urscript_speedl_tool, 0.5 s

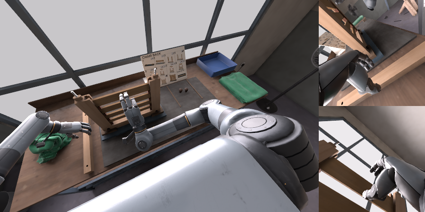R -167 418 325, -41 1 91, -1 -100 1, 58, tips 17 10 124, 27 84 125, 6 84 125, -13 41 66. L -488 660 238, -1 100 0, -92 -1 -40, 56, tips 17 -11 124, 27 -83 125, 6 -83 124, -16 -83 121. Base. Head -24 55. Camera 742, 0 82 57, 100 0 0

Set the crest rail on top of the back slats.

speedl(in_tool([0.000, 0.000, 0.000, 0.00, 0.00, 0.00]), a=5) # right
rq_move(101) # right
set_thumb([0.000, 0.000, 0.000]) # right
set_index([0.000, 0.000, 0.000]) # right
set_middle([0.000, 0.000, 0.000]) # right
set_ring([0.000, 0.000, 0.000]) # right
speedl(in_tool([0.002, 0.001, 0.061, 0.00, 0.00, 0.00]), a=5) # left
rq_move(106) # left
set_thumb([0.000, 0.000, 0.000]) # left
set_index([0.000, 0.000, 0.000]) # left
set_middle([0.000, 0.000, 0.000]) # left
set_ring([0.000, 0.000, 0.000]) # left
set_base([0.000, 0.000, 0.000])
set_head([0.00, 0.00])
